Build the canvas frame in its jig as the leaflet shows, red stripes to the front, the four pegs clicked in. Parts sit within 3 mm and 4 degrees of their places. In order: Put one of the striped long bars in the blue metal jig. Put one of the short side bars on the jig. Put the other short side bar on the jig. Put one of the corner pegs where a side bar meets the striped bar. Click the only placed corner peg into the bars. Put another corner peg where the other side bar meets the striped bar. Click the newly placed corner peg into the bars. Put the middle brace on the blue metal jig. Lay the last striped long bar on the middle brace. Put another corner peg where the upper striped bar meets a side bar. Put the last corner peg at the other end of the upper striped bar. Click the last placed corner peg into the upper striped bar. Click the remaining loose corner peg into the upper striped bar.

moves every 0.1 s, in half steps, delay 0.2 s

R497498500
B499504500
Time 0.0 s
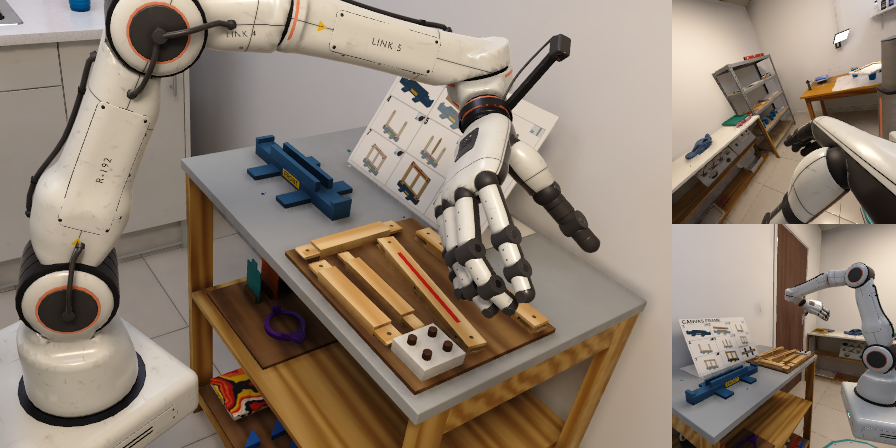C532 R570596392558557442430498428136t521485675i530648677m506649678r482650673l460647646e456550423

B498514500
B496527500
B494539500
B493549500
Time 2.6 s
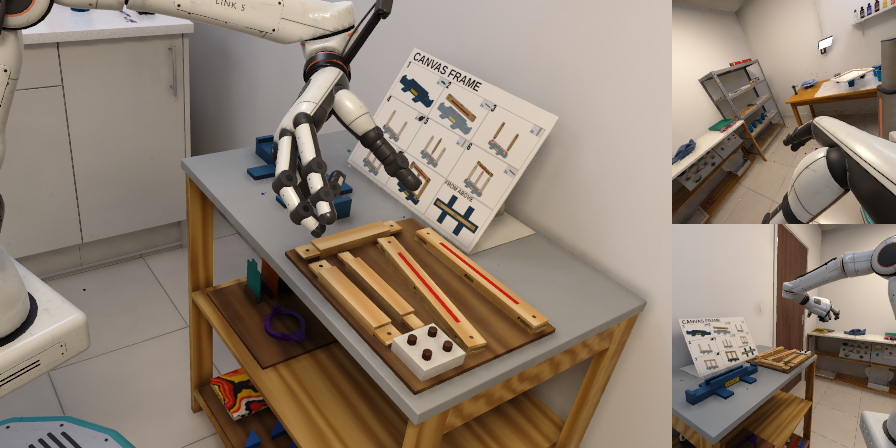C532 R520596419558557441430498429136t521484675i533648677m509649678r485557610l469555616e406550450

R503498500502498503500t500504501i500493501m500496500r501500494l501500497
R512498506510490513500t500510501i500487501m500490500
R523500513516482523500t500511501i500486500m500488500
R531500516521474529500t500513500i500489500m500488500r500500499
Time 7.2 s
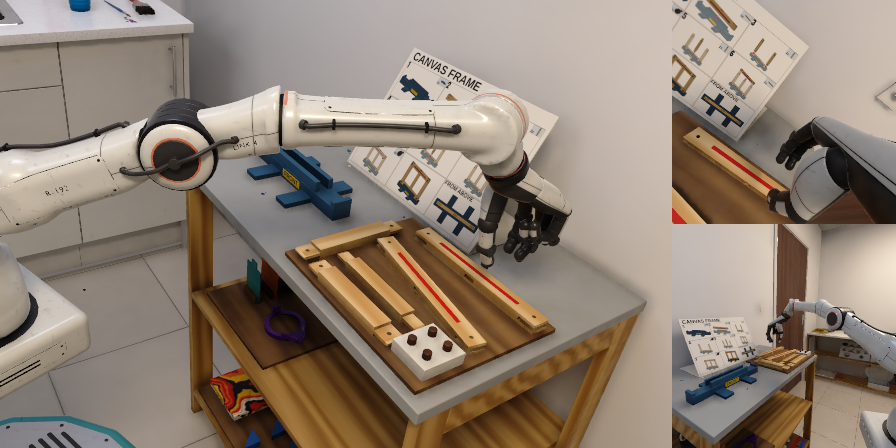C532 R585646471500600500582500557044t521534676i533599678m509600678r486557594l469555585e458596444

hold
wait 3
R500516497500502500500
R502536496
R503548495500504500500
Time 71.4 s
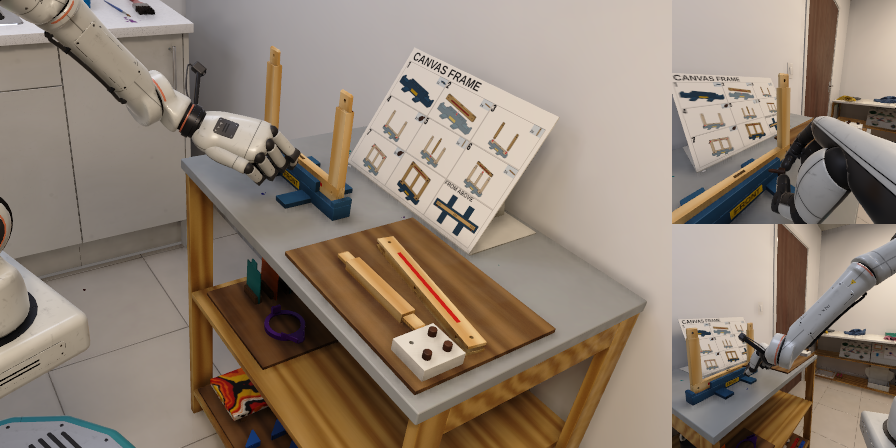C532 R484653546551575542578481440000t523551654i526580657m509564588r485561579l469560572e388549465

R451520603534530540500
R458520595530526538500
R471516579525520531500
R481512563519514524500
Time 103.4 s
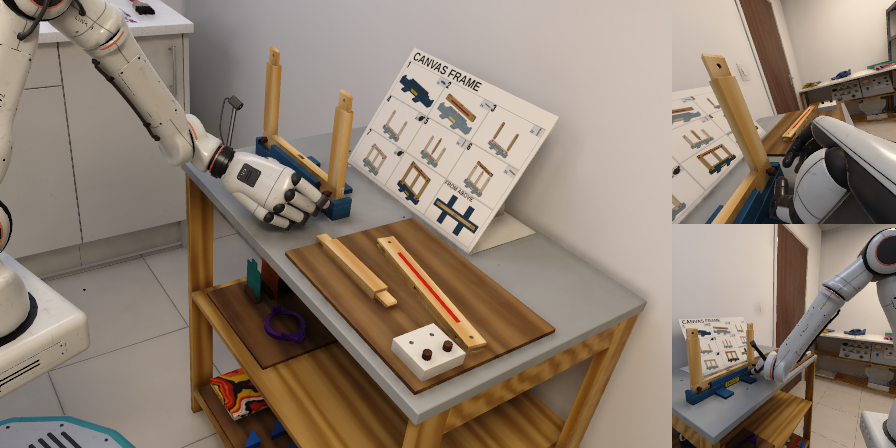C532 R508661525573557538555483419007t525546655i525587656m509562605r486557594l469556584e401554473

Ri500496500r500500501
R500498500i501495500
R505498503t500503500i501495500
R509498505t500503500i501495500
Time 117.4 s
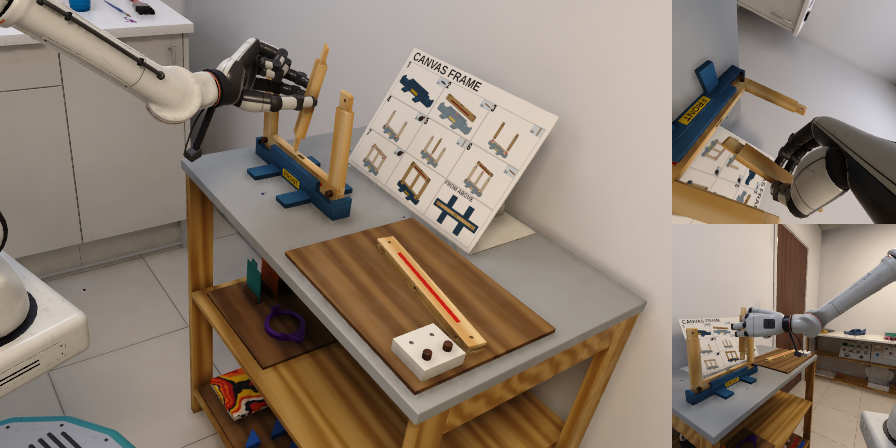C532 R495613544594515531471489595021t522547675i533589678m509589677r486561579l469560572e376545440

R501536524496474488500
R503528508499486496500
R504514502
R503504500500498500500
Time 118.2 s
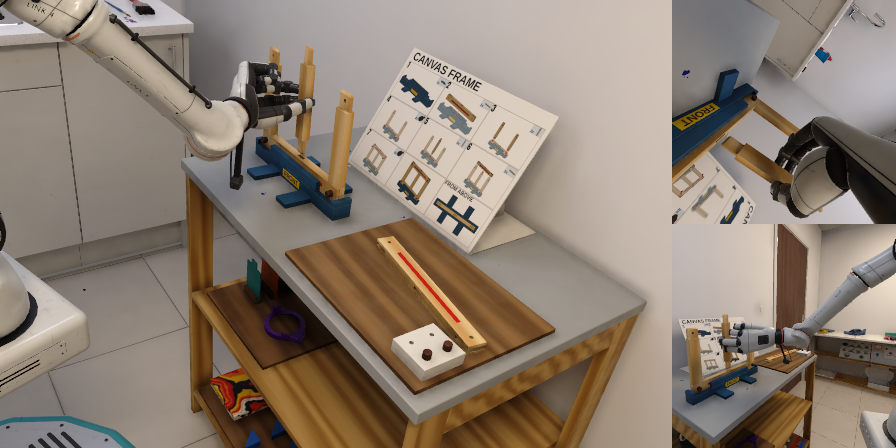C532 R493621558582502558442501582021t522547675i533589678m509589677r486561579l469560572e393547451

R502498496
hold
hold
hold
hold
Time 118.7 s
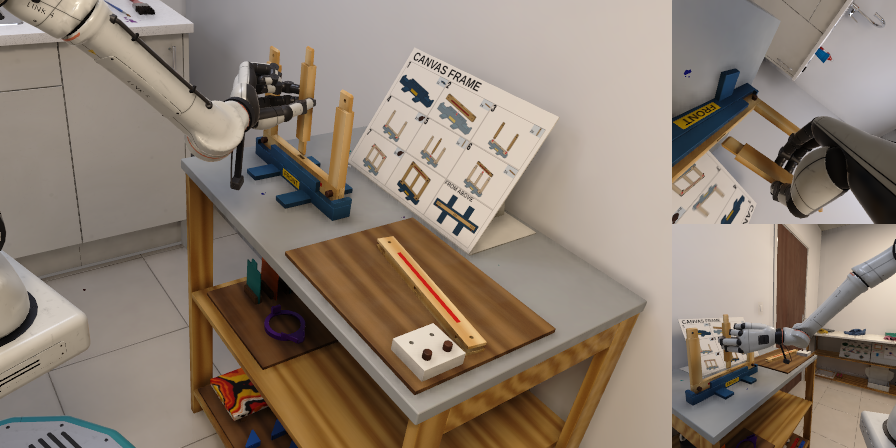C532 R494621557582502558442501582022t522547675i533589678m508589677r486561579l469560572e393547451

Rt503535486i497480493
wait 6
R499500498
R499502498
R499506498502498499500
R499506498
R500508497
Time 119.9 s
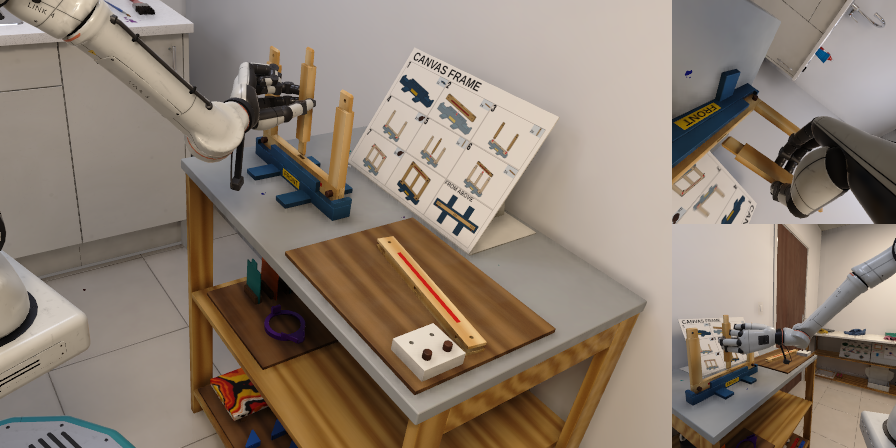C532 R493622558581502558442501581022t522547675i533589678m508589677r486561579l469560572e394547451

R499506498
R499508498
R499510498
R499510498
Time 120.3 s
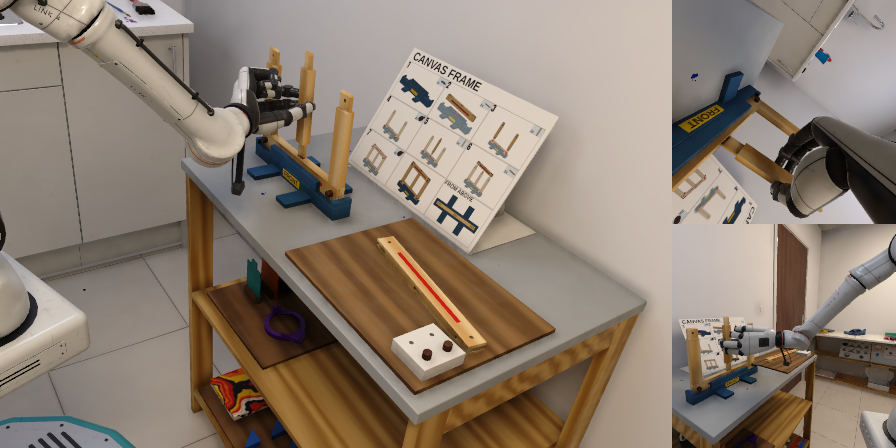C532 R494624557581502558442501581022t522547675i533589678m508589677r486561579l469560572e395548452

R499510498
R499510498
R499510498
R499510498
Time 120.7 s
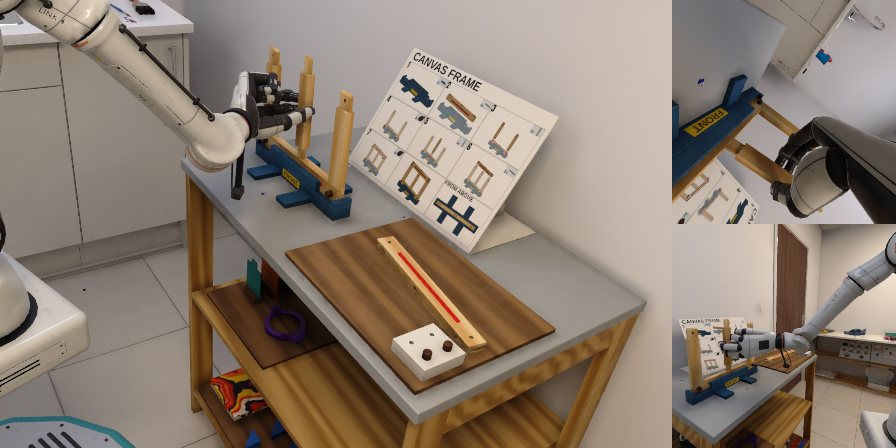C532 R493627557581502558442501581022t522547675i533589678m508589677r486561579l469560572e397548453

R499510498
R502510499
R502510499
R499510498
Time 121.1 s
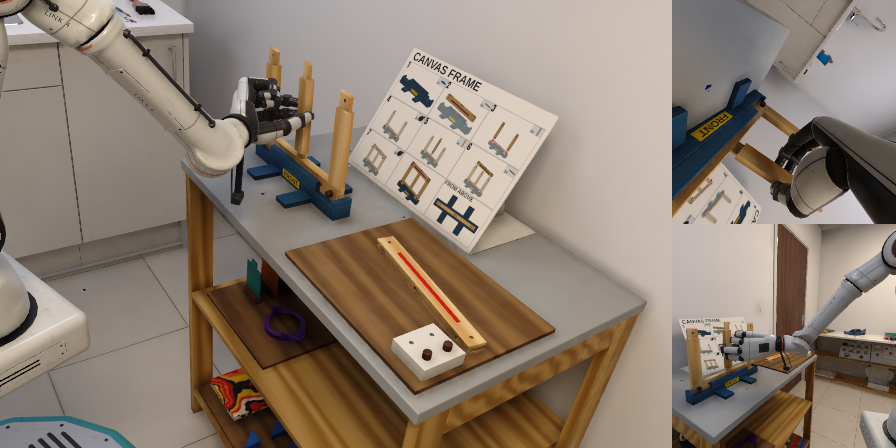C532 R493629557581502558442501581021t522547675i533589678m508589677r486561579l469560572e399549454

R499508498
R499508498
R499508498
R499506498
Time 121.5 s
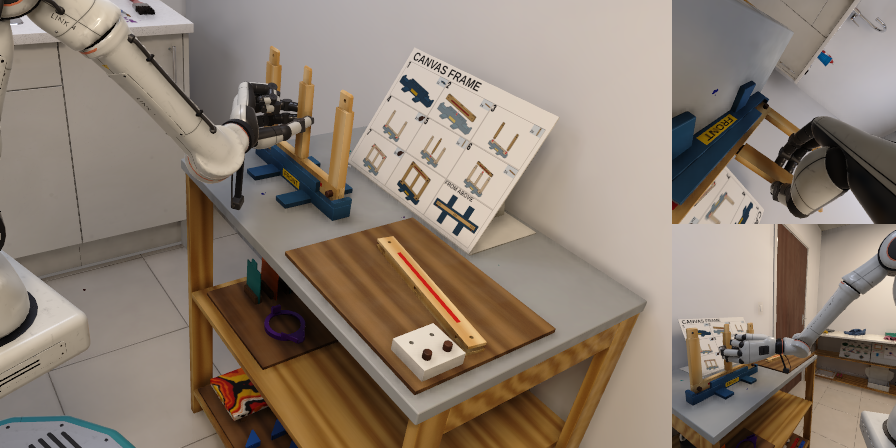C532 R494631557581502558442501581022t522547675i533589678m508589677r486561579l469560572e400549455

hold
hold
hold
R499498498500500500500
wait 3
Rt501521493i499488496m500489495
Rt500504499i500498499m500498499
Rt500499500i500501500m500501500
Rt500499500i500502500m500501500
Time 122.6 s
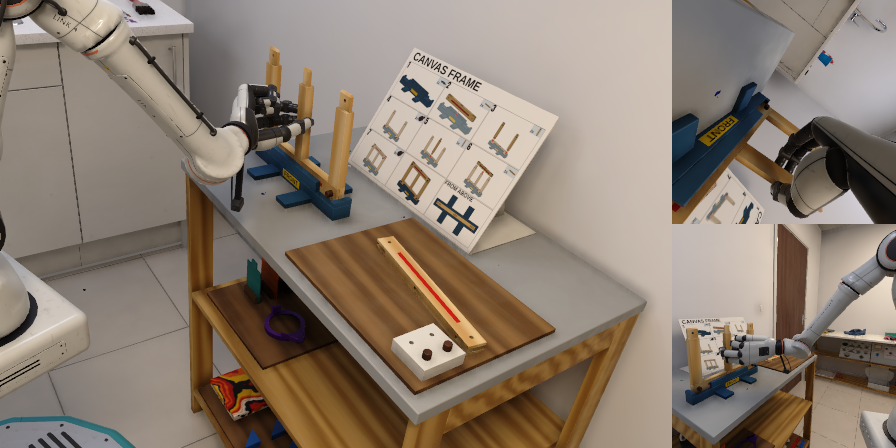C532 R493632557581501558442501581022t521546676i533590678m509590677r486561579l469560572e401549455

Rt500499500i500502500m500502500
Rt500498500i500502500m500502500
Rt500497500i500503500m500504500
Rm500502500
Rt500497500i500501500r500499502l500499502
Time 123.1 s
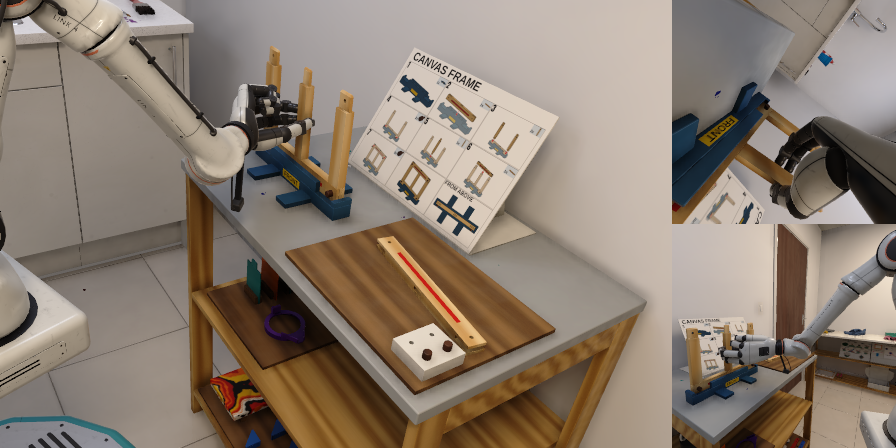C532 R493632557581501558442501581028t521544676i533593678m509592678r486561579l469560572e401549455

Rt500497500r500500505l501497507
Rr500498506l500498505
Rr500497510l501498507
Rl501499506
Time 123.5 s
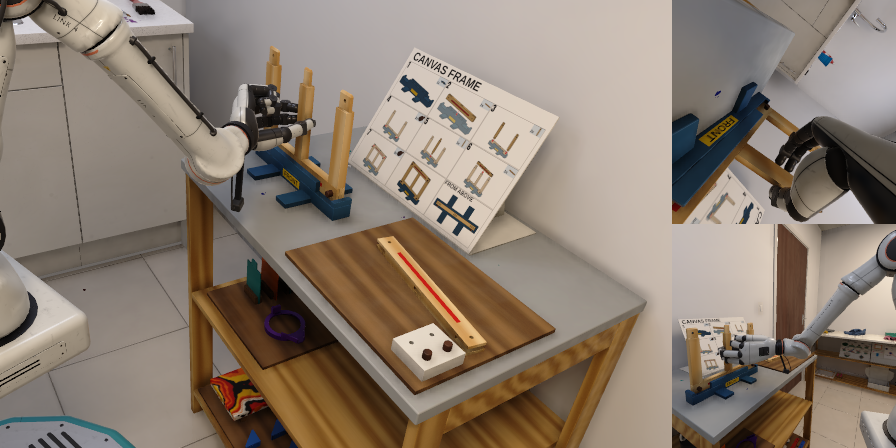C532 R493632557581501558442501581034t521539676i533595678m509595678r486561583l469557577e401549455

Rr500498506
Rr500500503
R498500497r500500502l501500501
R492502493
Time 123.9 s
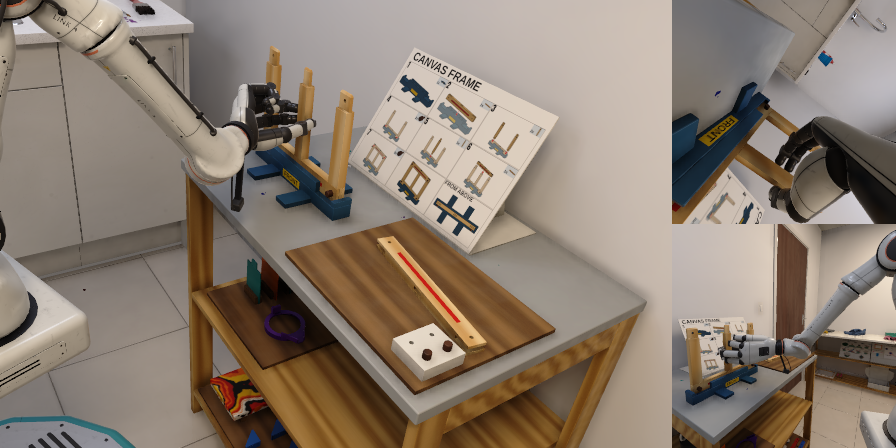C532 R493632557581501558442501581035t521539676i533595678m509595678r486557592l470556583e401549455

R483502488
R475500484l500500501
R474498477500500503500
R484494470501500507500
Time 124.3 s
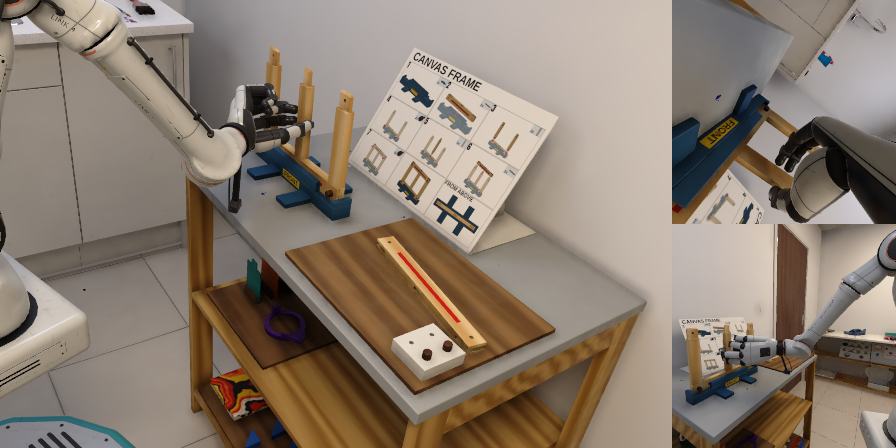C532 R491633556581501558442501581035t521539676i533595678m509595678r486557594l470556584e399549454

R496490460502500516500t500495500i500505500m500505500
R506490447503502526500
R518486435502504534500
R532486424501506543500
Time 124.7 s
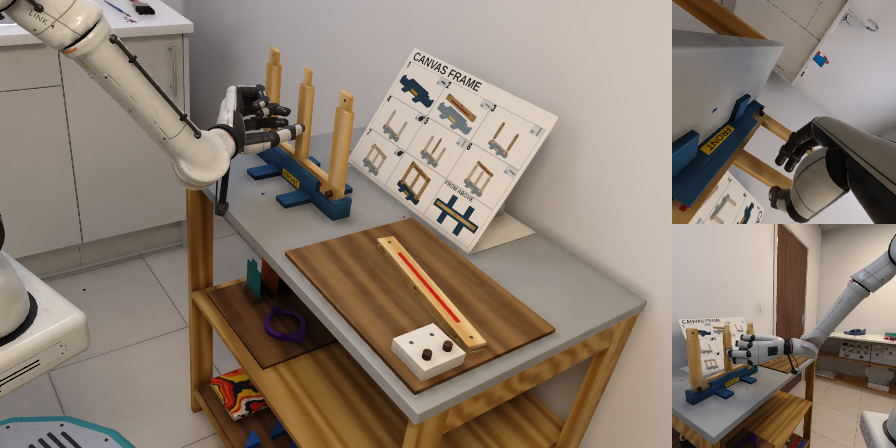C532 R488632548581508558442495581040t521536676i533597678m509597678r486557594l470556585e393547449

R543488415499510550500
R550494415497514554500
R555498418495518552500
R561502419494520553500
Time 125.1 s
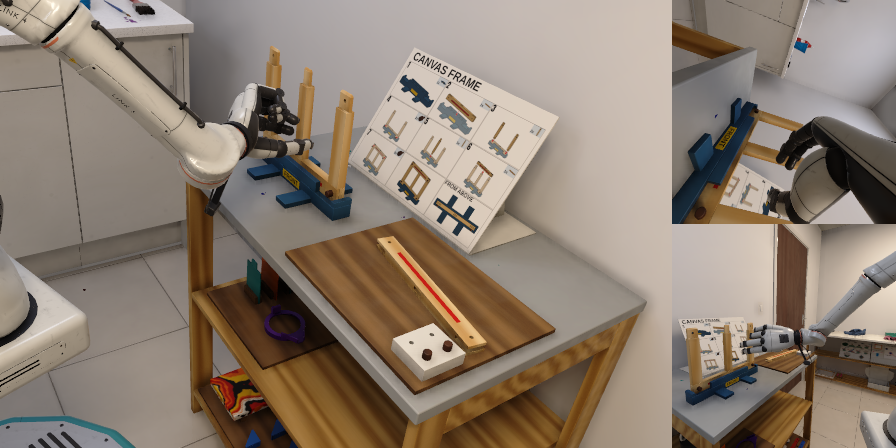C532 R495631531576535554451477584044t521534676i533599678m509600678r486557594l470556585e388546444

R565506421492522555500
R567508424491526553500
R570510424490530551500
R573514424490534549500
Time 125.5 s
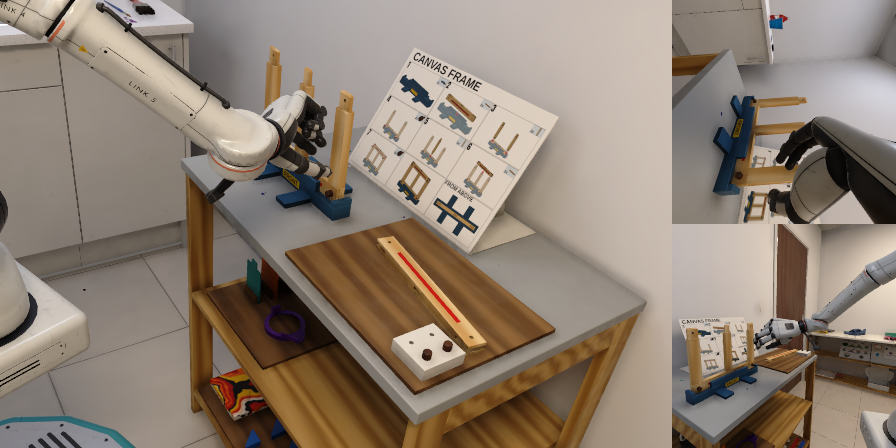C532 R508634513562566542475466590044t521534676i533599678m509600678r486557594l470556585e393546443

R575518428490536546500
R577520429490540546500
R575522430489542541500
R577522429491546537500
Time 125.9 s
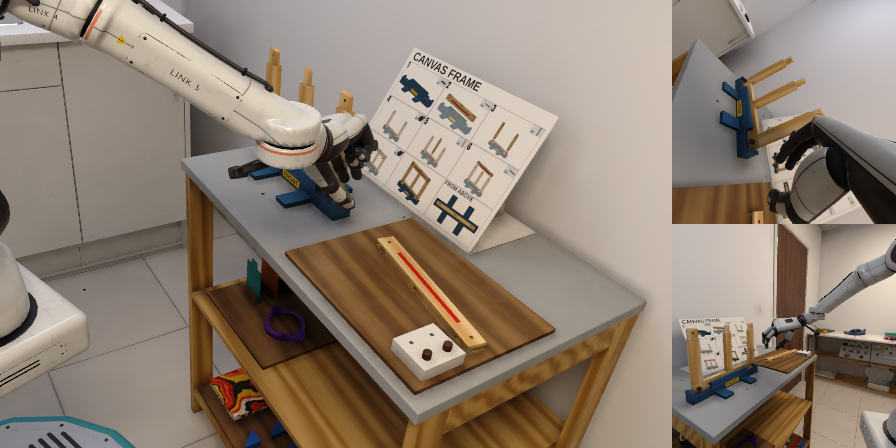C532 R521638498544586526505468595044t521534676i533600678m509600678r486557594l470556585e401548443

R577522429492550535500
R575522430492552529500
R574522429494554525500
R573522427495558522500
